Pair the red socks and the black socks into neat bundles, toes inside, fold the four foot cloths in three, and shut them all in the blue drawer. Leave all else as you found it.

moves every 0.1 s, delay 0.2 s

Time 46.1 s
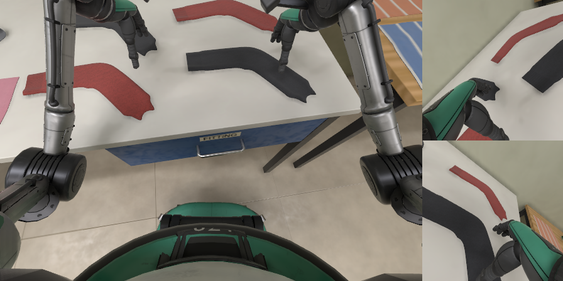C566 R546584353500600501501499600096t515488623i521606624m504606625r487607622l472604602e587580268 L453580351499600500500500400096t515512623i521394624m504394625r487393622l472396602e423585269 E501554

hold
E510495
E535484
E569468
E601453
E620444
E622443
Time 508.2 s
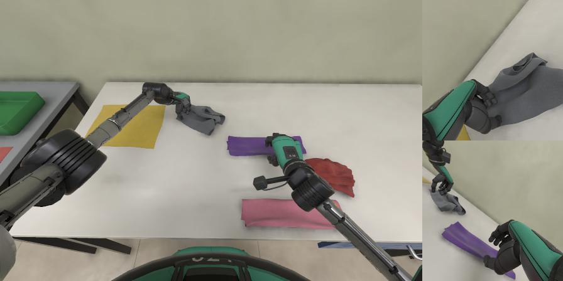C552 R549619332499587550499450587030t515524624i521569625m504569625r487570622l472571609e599590217 L470637392501600502455503411022t515475625i521440626m504436625r488439622l473436609e434571292 E500549

Lt501493500i500506500m500505500r500505500l500505500
Lt500493500i500506500m500506500r500505500l500505500
Lt500493500i500506499m500506500r500505500l500505500
L500504499t500493499i500506498m500506499r500505500l500505500
Lt500493500m500506500r500505500l500506500
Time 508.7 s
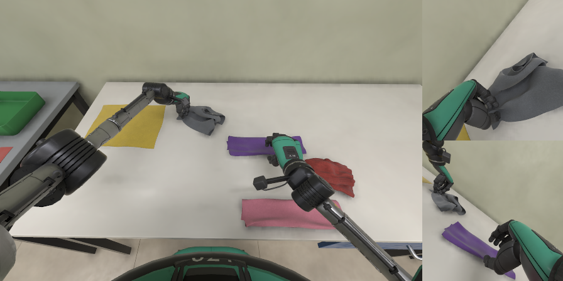C552 R549619332499587550499450587030t515524624i521569625m504569625r487570622l472571609e599590217 L470637392501600503455503411004t515466625i521449626m504445626r488448622l473445609e434571292 E500549

Lt501497499m500505500r500504500
Lm500505500
Lt502481494i498507498m500503498
Lt504467486i498514494m500506496
Lt506457477i497521489m501508494
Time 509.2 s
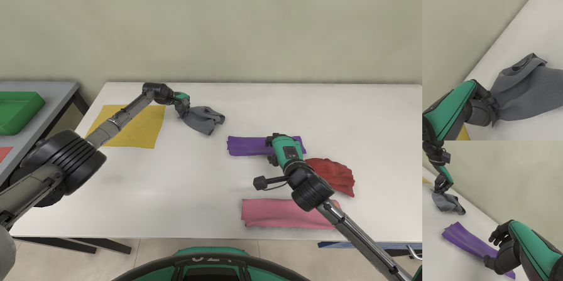C552 R549619332499587550499450587030t515524624i521569625m504569625r487570622l472571609e599590217 L470637392501600503455503411000t514465625i522451625m504452626r488453622l473451609e434571292 E500549

hold
hold
hold
Lm499510494
hold
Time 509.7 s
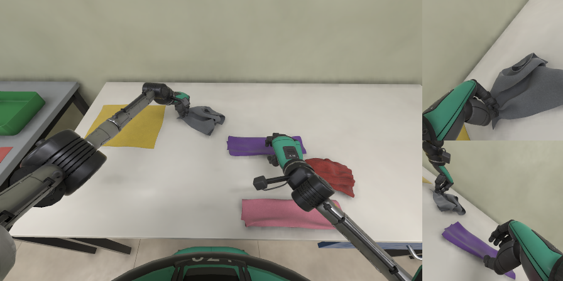C552 R549619332499587550499450587030t515524624i521569625m504569625r487570622l472571609e600590217 L470637392502600503455503411000t513462625i522451625m506450625r488453622l473451609e434571292 E500549

hold
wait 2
L500498499
L501493498501500500500
L502487498502501499500
L502483497502501499500e485500496
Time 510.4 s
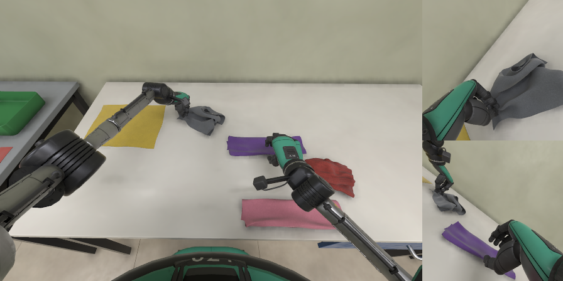C552 R549619332499587550499450587030t515524624i521569625m504569625r487570622l472571609e599590216 L470635391502600504455504411000t513460624i522451625m505450625r488453622l473451609e432572291 E500549

L502480496503501498500e483499496
L503479495503501498500
L503478494503501498500
L502477494503501498500
L501475494503501498500
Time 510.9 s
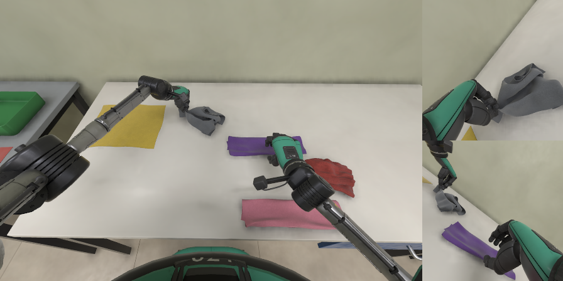C552 R549619332499587550499450587030t515524624i521569625m504569625r487570622l472571609e600590216 L472625389505599509454510412000t513460624i522451625m505450625r488453622l473451609e424572288 E500549

L501474493503502498500
L500473491504503497500
L499472490505504496500
L499471489505505496500
L499471487505505496500
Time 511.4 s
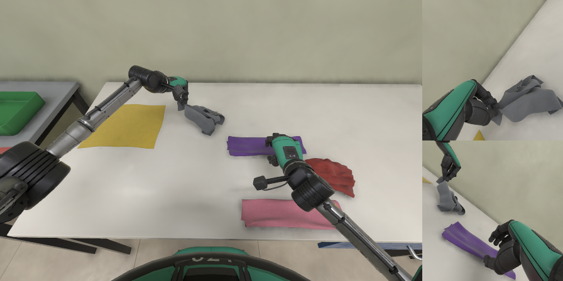C552 R549619332499587550499450587030t515524624i521569625m504569625r487570622l472571609e599590216 L472610385510598517450520415000t513460624i522451625m505450625r488453622l473451609e416572284 E500549

L499471486506505496500
L500471485506505495500
L499470483505506495500
L499470483505506496500
L499471482505505496500
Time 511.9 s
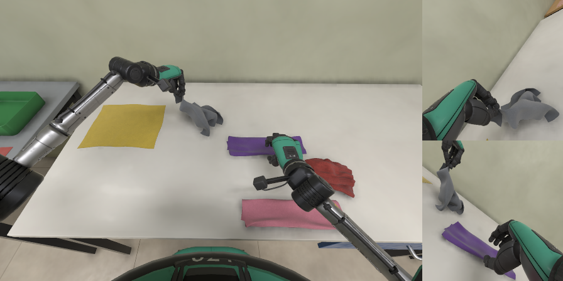C552 R549619332499587550499450587030t515524624i521569625m504569625r487570622l472571609e599590216 L472594378519595526444532423000t513460624i522451625m505450625r488453622l473451609e406572278 E500549

L499472482506505495500
L499472482506505495500
L499472483505506496500
L498472483504506496500
L497474483504506495500e485491490
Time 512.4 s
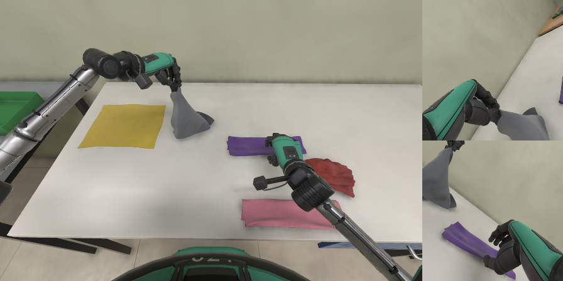C552 R549619332499587550499450587030t515524624i521569625m504569625r487570622l472571609e600590217 L472581369528590533441543432000t512460624i522451625m505450625r488453622l473451609e398570272 E500549

L496475483504506495500
L495475484504506495500
L494476484504505495500
L493478484504505495500
L492480485503505496500
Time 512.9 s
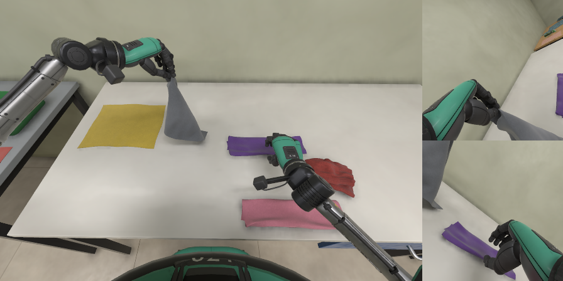C552 R549619332499587550499450587030t515524624i521569625m504569625r487570622l472571609e600590216 L471567361539585536438553442000t512460624i522451625m505449625r488453622l473451609e391566266 E500549

L492481485503505496500
L493481486503505496500
L493483487503505497500i497520490
L493485488502504497500
L494487489502503497500
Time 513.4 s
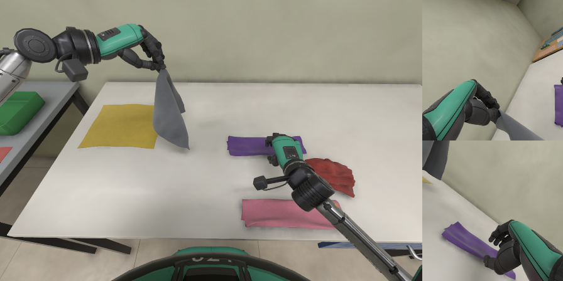C552 R549619332499587550499450587030t515524624i521569625m504569625r487570622l472571609e600590217 L467556352548579537437561451000t512460624i521452625m505449625r488453622l473451609e386563259 E500549

L495488491502503497500
L495490492502503498500
hold
L500498498
hold
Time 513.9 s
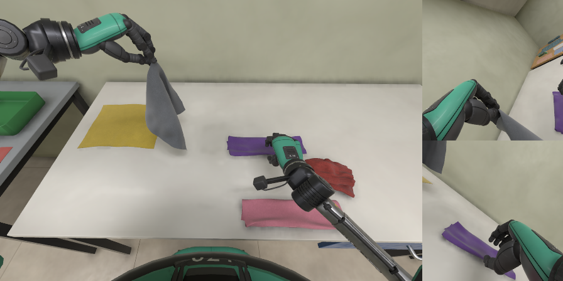C552 R549619332499587550499450587030t515524624i521569625m504569625r487570622l472571609e600590217 L465552349552576538438565456000t512460624i521452625m505449625r488453622l473451609e384562256 E500549

hold
hold
hold
hold
hold
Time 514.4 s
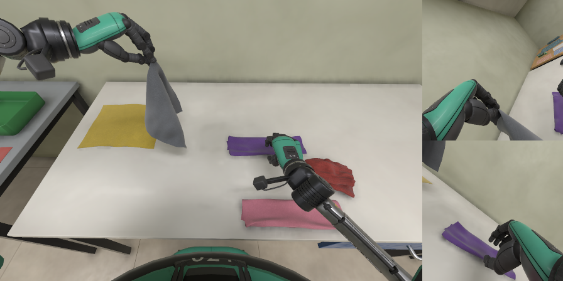C552 R549619332499587550499450587030t515524624i521569625m504569625r487570622l472571609e600590216 L465552348552576537438564456000t512460624i521452625m505449625r488453622l473451609e384562256 E500549

hold
hold
hold
hold
hold
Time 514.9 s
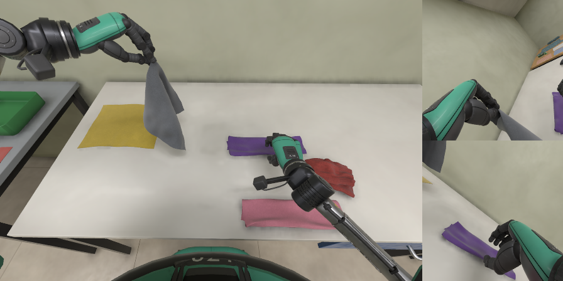C552 R549619332499587550499450587030t515524624i521569625m504569625r487570622l472571609e600590216 L465552348552576537438564456000t512460624i521452625m505449625r488453622l473451609e384562256 E500549

hold
hold
hold
hold
hold
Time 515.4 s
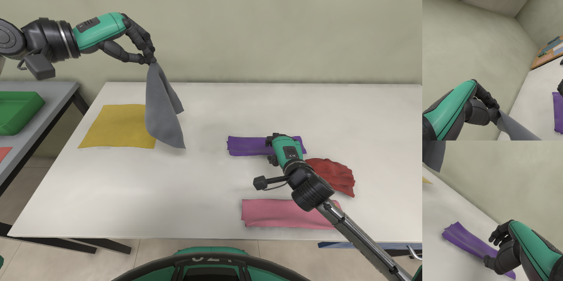C552 R549619332499587550499450587030t515524624i521569625m504569625r487570622l472571609e600590216 L465552348552576537438564456000t512460624i521452625m505449625r488453622l473451609e384562256 E500549

hold
hold
hold
hold
hold
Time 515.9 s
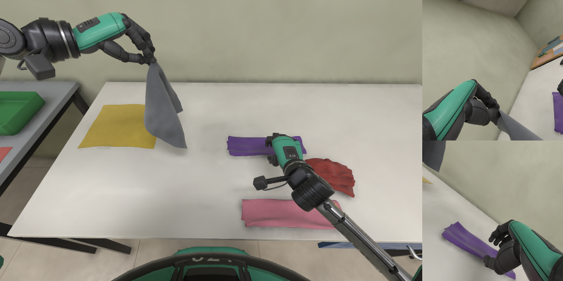C552 R549619332499587550499450587030t515524624i521569625m504569625r487570622l472571609e600590216 L465552348552576537438564456000t512460624i521452625m505449625r488453622l473451609e384562256 E500549

hold
hold
hold
hold
hold
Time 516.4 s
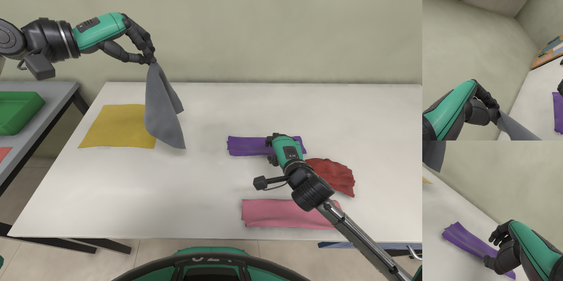C552 R549619332499587550499450587030t515524624i521569625m504569625r487570622l472571609e600590216 L465552348552576537438564456000t512460624i521452625m505449625r488453622l473451609e384562256 E500549

hold
hold
R497498501499499502500t500494500i500506500m500506500r500506500l500507500 L499499499500501500500
R494495503497497504500t500493500i500507500m500507500r500507500 L499499499500503500500
R491493504496495505500 L499500498500505500500
R490492505496495506500 L499500498500505500500
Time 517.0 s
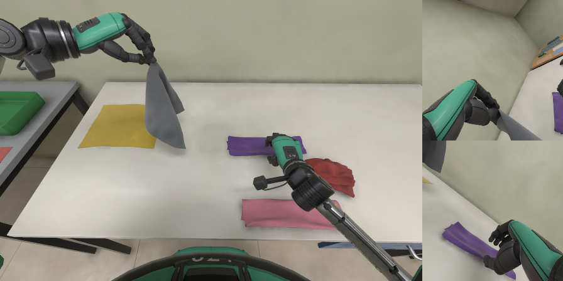C552 R548619332497587549499451587036t515521624i521572625m504573625r487573622l472576609e601589218 L465552348553576537437564456000t512460624i521452625m505449625r488453622l473451609e384563256 E500549

R489491506496495507500 L499500498499505500500
R488490506495494508500 L499499497499506500500
R487490507494493509500 L499499496500507500500
R486490508494492510500 L499500496500508500500m500512494
R484490508494492510500 L499500497500508500500
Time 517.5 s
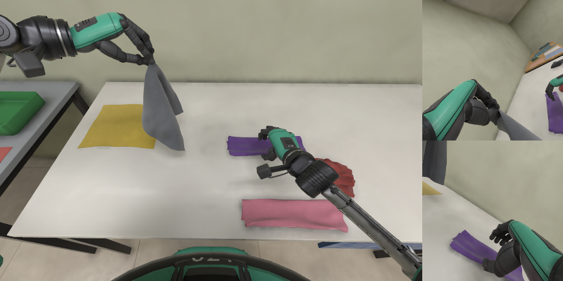C552 R542614335482590540495458591044t515517624i521576625m504576625r487577622l472578609e606586227 L464552347556577531433564463000t512460624i521452625m505449625r488453622l473451609e386565258 E500549

R484490509493492510500 L499500497500508500500
R484489509493492511500 L499499496500508500500t509461479i497520490
R484489510493491512500 L499499495500509500500
R484490510493491512500 L499499496500509500500
R484490510493491512500 L499500496500509500500i497519490m502513494e504499508
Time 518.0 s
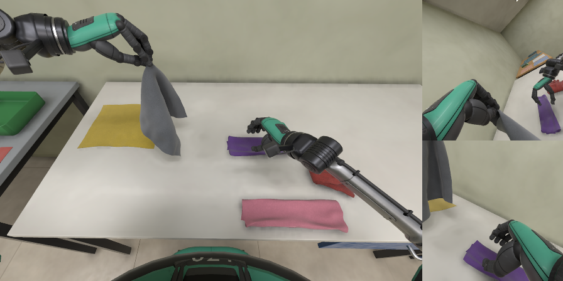C552 R531609339458588523487469594044t515517624i521576625m504576625r487577622l472578609e610582240 L464551344560577522428564474000t511458624i521454624m503449625r488453622l473451609e388567261 E500549

R484491510492492512500 L499499496500510500500
R484492511491493512500 L498499495500510500500
R484492511491494513500 L499499495500509500500
R484492511491494513500 L499500496500509500500
R484493511491494512500 L499499496500509500500
